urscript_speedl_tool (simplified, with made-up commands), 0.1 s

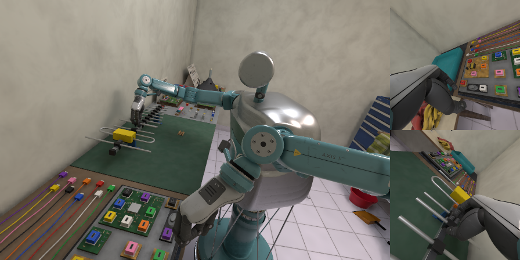R -245 472 986, 0 100 0, -22 0 -98, 12, tips 14 32 124, 23 59 125, 6 60 125. L 47 360 266, 0 100 0, 83 0 56, 21, tips 15 -22 124, 15 -72 125, 7 -43 74. Base. Camera 1376, 6 44 90, 99 -14 0

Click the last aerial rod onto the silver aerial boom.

right: speedl(in_tool([0.001, 0.001, 0.036, 0.04, 0.05, 0.09]), a=5)
right: rq_move(255)
right: set_thumb([0.000, 0.000, 0.000])
right: set_index([0.000, 0.000, 0.000])
right: set_middle([0.000, 0.000, 0.000])
left: speedl(in_tool([0.000, 0.000, 0.000, 0.00, 0.00, 0.00]), a=5)
left: rq_move(200)
left: set_thumb([0.000, 0.000, 0.000])
left: set_index([0.000, 0.000, 0.000])
left: set_middle([0.000, 0.000, 0.000])
set_base([0.000, 0.000, 0.00])
